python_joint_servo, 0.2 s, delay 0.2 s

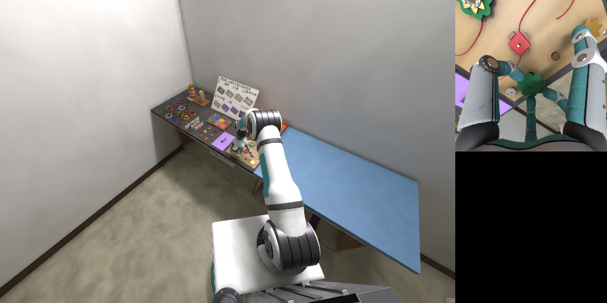R joints 0 63 74 0 42 -128, 699 -3 43, 1 0 -100, -62 79 -1, 43, tips 0 -30 132, 95 -31 142, 17 23 132, -17 23 132, -95 -31 142. Torso joints 784. Camera 19 177 916, 62 -9 -78, -14 -99 0
arm.servo_j([0.005, 1.103, 1.293, -0.003, 0.737, -2.242])
arm.gripper.move(0.043)
arm.move_thumb(0.000, -0.030, 0.132)
arm.move_index(0.095, -0.031, 0.142)
arm.move_middle(0.017, 0.023, 0.132)
arm.move_ring(-0.017, 0.023, 0.132)
arm.move_little(-0.095, -0.031, 0.142)
torso.move(0.784)

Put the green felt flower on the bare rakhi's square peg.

arm.servo_j([0.080, 1.104, 1.220, 0.005, 0.808, -2.083])
arm.gripper.move(0.028)
arm.move_thumb(0.000, -0.028, 0.131)
arm.move_index(0.093, -0.030, 0.143)
arm.move_middle(0.016, 0.022, 0.131)
arm.move_ring(-0.016, 0.021, 0.131)
arm.move_little(-0.094, -0.030, 0.143)
